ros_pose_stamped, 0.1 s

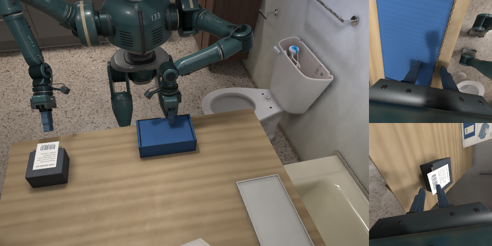R 414 -400 114, 71 -4 -70, 70 -5 71, 28. L 419 60 76, 18 -1 -98, -98 6 -18, 49. Base. Camera 1167 -98 924, -63 19 -75, 24 97 4
right_pose: {position: {x: 0.4144, y: -0.3998, z: 0.1139}, orientation: {x: 0.672, y: 0.632, z: 0.267, w: 0.280}}
right_gripper: {position: 0.0283}
left_pose: {position: {x: 0.4186, y: 0.0596, z: 0.0756}, orientation: {x: -0.682, y: 0.726, z: -0.064, w: 0.063}}
left_gripper: {position: 0.0489}
base: {forward: 0.0000, left: 0.0000, turn_left: 0.000}

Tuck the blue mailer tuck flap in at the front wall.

right_pose: {position: {x: 0.4164, y: -0.3997, z: 0.1078}, orientation: {x: 0.671, y: 0.632, z: 0.268, w: 0.280}}
left_pose: {position: {x: 0.4185, y: 0.0597, z: 0.0727}, orientation: {x: -0.683, y: 0.726, z: -0.059, w: 0.060}}
base: {forward: 0.0000, left: -0.0001, turn_left: 0.000}
